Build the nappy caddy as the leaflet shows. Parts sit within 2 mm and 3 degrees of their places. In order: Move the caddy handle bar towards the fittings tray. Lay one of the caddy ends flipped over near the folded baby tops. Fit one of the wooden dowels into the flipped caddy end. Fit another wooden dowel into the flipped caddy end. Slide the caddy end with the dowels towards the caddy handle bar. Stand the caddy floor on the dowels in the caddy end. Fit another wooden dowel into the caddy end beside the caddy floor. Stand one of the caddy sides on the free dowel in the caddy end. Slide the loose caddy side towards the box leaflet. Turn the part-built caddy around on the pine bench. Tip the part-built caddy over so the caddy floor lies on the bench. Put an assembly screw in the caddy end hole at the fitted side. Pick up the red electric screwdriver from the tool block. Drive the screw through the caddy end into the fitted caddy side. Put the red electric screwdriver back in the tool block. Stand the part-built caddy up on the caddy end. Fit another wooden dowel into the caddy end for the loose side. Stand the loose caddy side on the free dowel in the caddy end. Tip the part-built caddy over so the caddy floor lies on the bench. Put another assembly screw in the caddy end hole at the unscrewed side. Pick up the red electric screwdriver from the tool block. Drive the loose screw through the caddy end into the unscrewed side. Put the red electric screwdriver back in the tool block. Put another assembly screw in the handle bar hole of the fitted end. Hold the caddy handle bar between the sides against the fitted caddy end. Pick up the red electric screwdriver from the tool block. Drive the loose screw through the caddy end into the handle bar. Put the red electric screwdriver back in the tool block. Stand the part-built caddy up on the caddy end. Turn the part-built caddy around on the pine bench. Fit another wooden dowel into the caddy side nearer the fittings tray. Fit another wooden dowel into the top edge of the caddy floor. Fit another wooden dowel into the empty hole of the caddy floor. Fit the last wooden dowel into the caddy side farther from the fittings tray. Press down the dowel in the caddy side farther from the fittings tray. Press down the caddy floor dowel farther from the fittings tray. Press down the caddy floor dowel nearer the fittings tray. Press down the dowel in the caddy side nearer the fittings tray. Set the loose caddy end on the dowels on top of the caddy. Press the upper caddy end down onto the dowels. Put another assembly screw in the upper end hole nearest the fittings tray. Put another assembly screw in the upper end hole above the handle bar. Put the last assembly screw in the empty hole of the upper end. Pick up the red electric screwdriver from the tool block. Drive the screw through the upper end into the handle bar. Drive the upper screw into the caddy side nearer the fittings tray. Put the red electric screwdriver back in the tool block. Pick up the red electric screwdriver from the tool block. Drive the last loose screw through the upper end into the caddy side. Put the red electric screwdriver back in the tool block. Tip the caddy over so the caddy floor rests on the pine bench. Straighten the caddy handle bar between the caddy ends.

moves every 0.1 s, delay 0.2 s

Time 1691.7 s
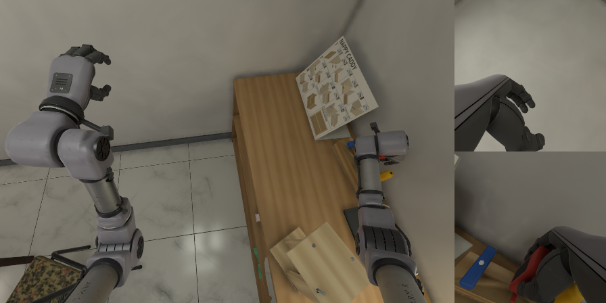C566 R646685323497600509599502513035t515520624i523571625m505571625r487571622l468565610e588634241 L424590338497567574490573433046t515483624i523423625m505423625r487423622l466423610e427643243 E500566

R500499500
R500490500
R500479500
R501467501501500499500
R501462500
R500463500
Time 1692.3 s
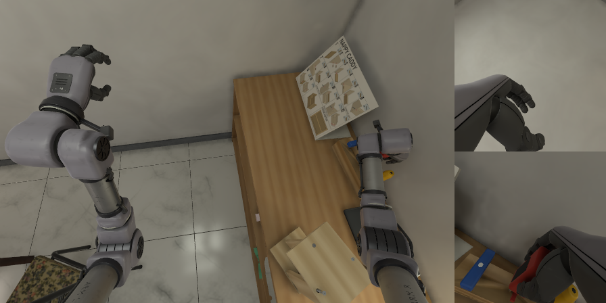C566 R646678323497599510599501513035t515521624i523571625m505571625r487571622l468565610e590634240 L424590338497567574490573433046t515483624i523423625m505423625r487423622l466423610e427643243 E500566

R500468500
R501475501
R500481501
R500489500
hold
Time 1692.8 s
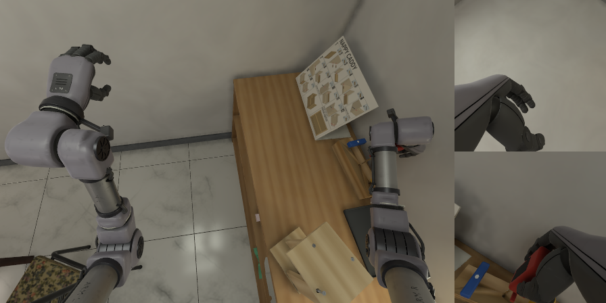C566 R646663323498599510599501513035t515521624i523571625m505571625r487571622l468565610e593632240 L424590338497567574490573433046t515483624i523423625m505423625r487423622l466423610e427643243 E500566

R501499500
hold
R498497501500499500500
R487489504500494500500
R474480508500489500500
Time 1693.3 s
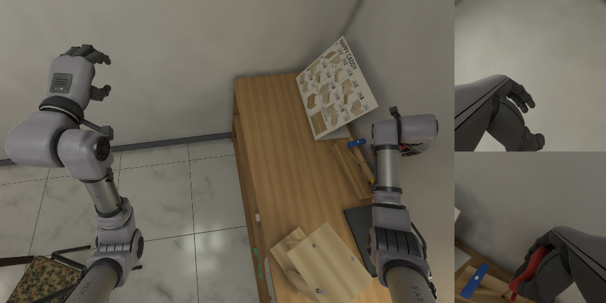C566 R646662323497599510599501513035t515521624i523571625m505571625r487571622l468565610e594632240 L424590338497567574490573433046t515483624i523423625m505423625r487423622l466423610e427643243 E500566

R461470513500483500500
R454466514499481500500
R450461515499479500500
R450461515500478500500
R451460516500478500500
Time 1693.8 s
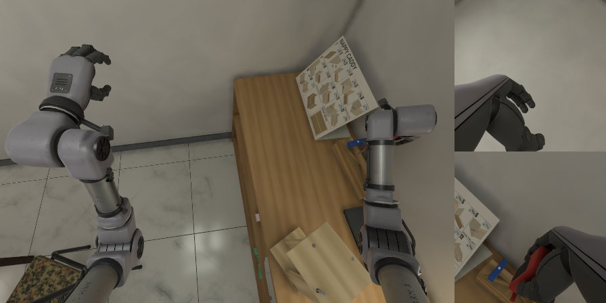C566 R627648329495600508592501540035t515521624i523571625m505571625r487571622l468565610e588634243 L424590338497567574490573433046t515483624i523423625m505423625r487423622l466423610e427643243 E500566

R451461516500478500500
R451461516500479501500
R451462515500479501500
R450461515499478500500
R451462515499478500500
